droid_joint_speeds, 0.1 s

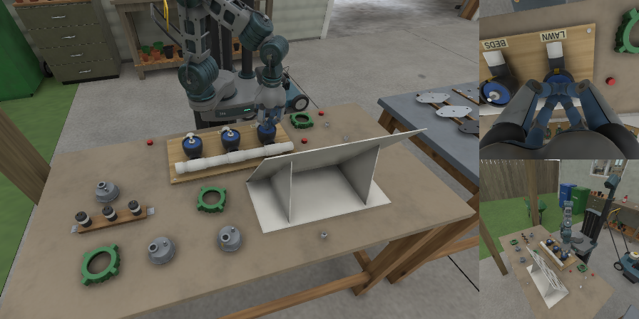R joints 35 -85 -3 129 0 54 12, 371 112 98, 0 0 -100, 79 61 0, 3, tips 0 -12 158, 11 0 157, 0 10 158, -11 0 158. Torso joints 584. Base. Camera 1035 -173 647, -67 18 -72, 27 96 -1

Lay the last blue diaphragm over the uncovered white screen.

[0.00, 0.01, 0.02, 0.00, 0.00, -0.02, 0.00, 1.00, 0.000, 0.000, 0.000, 0.000, 0.000, 0.000, 0.000, 0.000, 0.000, 0.000, 0.000, 0.000, 0.000, 0.000, 0.000, 0.00]
